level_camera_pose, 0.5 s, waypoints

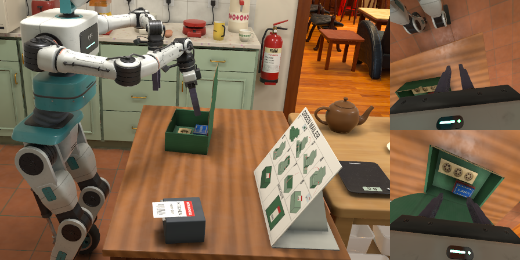R 38 670 1687, 25 97 3, -9 0 100, 75. L -137 664 1912, 5 100 -1, 16 0 99, 26. Base. Camera 1614, 2 41 91, 100 -5 0
R510667672525597503491500600075 L466666728505600499516500599026 B500500500

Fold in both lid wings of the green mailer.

R501653644521596516439500579050 L496654725514597482575502566048
